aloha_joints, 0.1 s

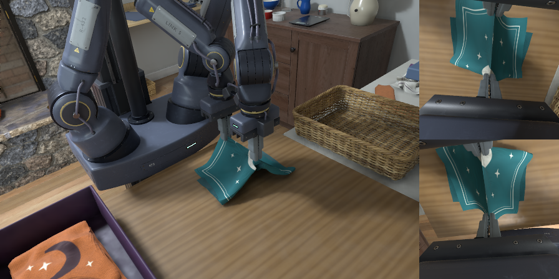R joints -79 49 -35 105 18 50 40, 300 104 100, 0 0 -100, -5 -100 0, 2. L joints -19 32 1 107 -26 51 -145, 422 99 101, 0 0 -100, 5 100 0, 2. Torso joints 461. Base. Camera 860 -319 558, -69 46 -55, 60 79 -10
[-0.331, 0.554, 0.018, 1.876, -0.451, 0.882, -2.523, 0.02, -1.380, 0.860, -0.618, 1.829, 0.314, 0.867, 0.692, 0.02, 0.461, 0.000, 0.000, 0.000]

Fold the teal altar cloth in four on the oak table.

[-0.334, 0.532, 0.027, 1.865, -0.443, 0.917, -2.530, 0.02, -1.390, 0.840, -0.629, 1.816, 0.302, 0.901, 0.702, 0.01, 0.461, 0.000, 0.000, 0.000]
